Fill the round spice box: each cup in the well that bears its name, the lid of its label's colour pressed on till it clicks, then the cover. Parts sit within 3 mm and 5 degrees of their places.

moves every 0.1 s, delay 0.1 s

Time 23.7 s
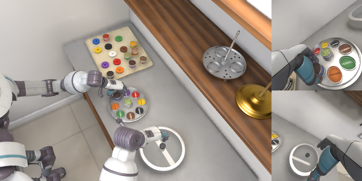C557 R522771355500600500592500539119t521486652i530630654m506630655e465767247 L475827457500600500408500460048t521478653i530410655m505410654e358832475

L502474506t500509500i500490500m500489500
L503467514i500491500m500491500
L507468533500499500500t500503500
L512474551500498500500
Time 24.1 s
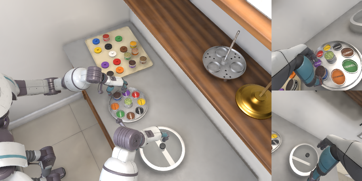C557 R522771355500600500592500539119t521486652i530630654m506630655e465766247 L476818459500600500408500460066t521486653i530400655m505399655e362829477

L515481563500497500500
L516486565500496500500
L516491566500495500500
L516493566501494499500e503480520
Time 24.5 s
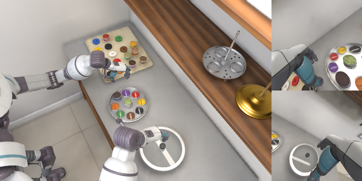C557 R522771355500600500592500539119t521486652i530630654m506630655e465767246 L481809482500600499410499457069t521487653i530398655m505398654e366821485

L516495566501494499500
L516496567501495499500
L517498567501495499500
L516500567501495499500
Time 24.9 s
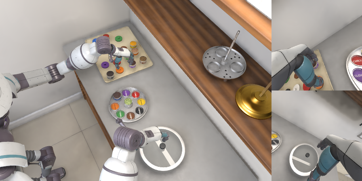C557 R522771355500600500592500539119t521486652i530630654m506630655e465767246 L486807509499600499413499450069t521487653i530398655m505398654e368813493

L516502566501495499500
L516503566501495499500
L517505566501494499500
L517507566501494499500
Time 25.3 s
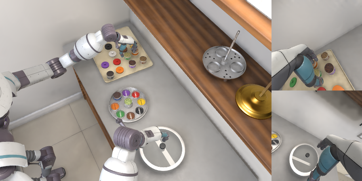C557 R522771355500600500592500539119t521486652i530630654m506630655e465767247 L492807536499600499417499445069t521487653i530398655m505398654e373804497

L517511566502495499500
L516515563502495499500
L513518551502495499500
L509519537502496499500
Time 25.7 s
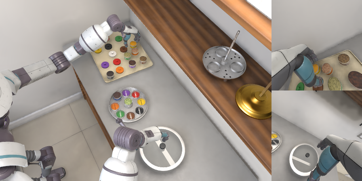C557 R522771355500600500592500539119t521486652i530630654m506630655e465767247 L498811562499600498421498439069t521487653i530398655m505398654e381793500

L505518521502497499500
L502515509
L501511501502499499500
L501507500
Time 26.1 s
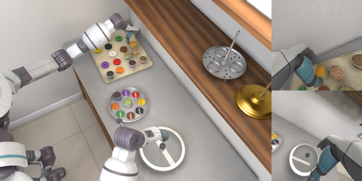C557 R522771355500600500592500539119t521486652i530630654m506630655e465767247 L500818573500600499424499435069t521487653i530398655m505398654e385790500

hold
hold
hold
L500508500t500497500i499502500m500502500
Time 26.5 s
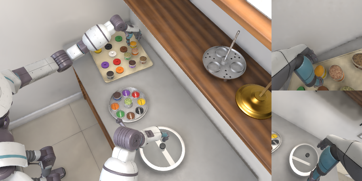C557 R522771355500600500592500539119t521486652i530630654m506630655e465767247 L501820573500600500424500435069t521487653i530398655m505398654e385791499

L501516500t500493500i499505500m500505500
L501519499t500490500i500509500m500509500
L501514500t500489500i500510500m500510500
L500508500t500490500i500511500m500511500
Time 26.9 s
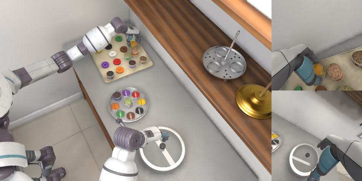C557 R522771355500600500592500539119t521486652i530630654m506630655e465767247 L501825573500600500424500435054t521479653i530404655m505404655e385792499

L500504500t500501500i500501500m501500500
Lt501499499i500500499m500499499
Lt501494499i500502499m500500499
L500500500t501491498i500505499m500502499
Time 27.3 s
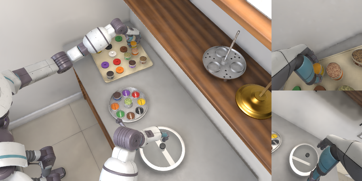C557 R522771355500600500592500539119t521486652i530630654m506630655e465767247 L501827573500600500424500435047t521476653i530409654m506408654e385793498

hold
Lt500491498i500507499m500505499
Lt500491499i500508499
hold
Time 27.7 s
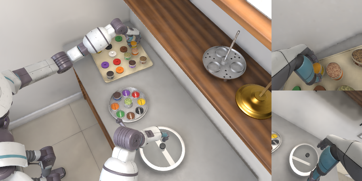C557 R522771355500600500592500539119t521486652i530630654m506630655e465767247 L501827573500600500424500435044t522473652i530410654m506408654e385793498

L500496500
L500489500
L500478500
L499466500
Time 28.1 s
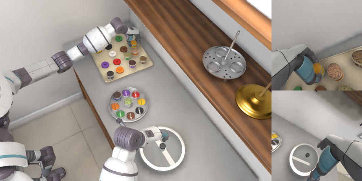C557 R522771355500600500592500539119t521486652i530630654m506630655e465767247 L501824573500600500424500435044t521474653i530411654m505409654e385793498

L500459489500501500500
L502459470500504500500
L504467451500508500500e495507499
L505477440500511501500e494511496
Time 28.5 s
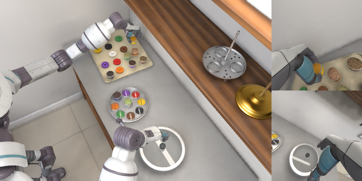C557 R522771355500600500592500539119t521486652i530630654m506630655e465767247 L501809566501600501422501438044t521474653i530411654m505409654e385790500

L506486435499513501500e496514493
L506491433499514501500
L506494433499514501500
L506495433499514501500
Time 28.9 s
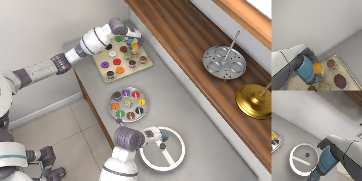C557 R522771355500600500592500539119t521486652i530630654m506630655e465767246 L504803540500600502412501452044t521474653i530411654m505409654e383796497

L506497432498514501500
L506498432498514501500
L506500431499514500500
L506501432499514500500
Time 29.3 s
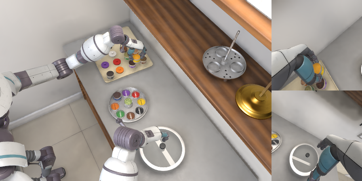C557 R522771355500600500592500539119t521486652i530630654m506630655e465766247 L507801513500600501405501470044t521474653i530411654m505409654e384802492

L506503432499514501500
L506503432499514501500
L506506432499514501500
L506507432499514500500
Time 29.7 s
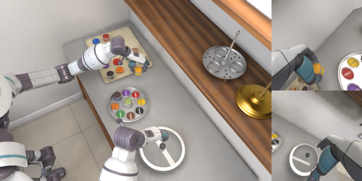C557 R522771355500600500592500539119t521486652i530630654m506630655e465766247 L510802486500600501401500488044t521474653i530411654m505409654e388806486

L506509433499514500500
L505513435499514500500
L505516442499513501500
L504518454499511500500
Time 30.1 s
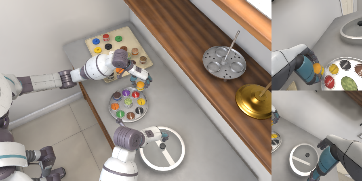C557 R522771355500600500592500539119t521486652i530630654m506630655e465766247 L513806460500600501400500508044t521474653i530411654m505409654e392811478

L503518471499508500500
L501517486499506500500
L500512496
L500507499500502500500
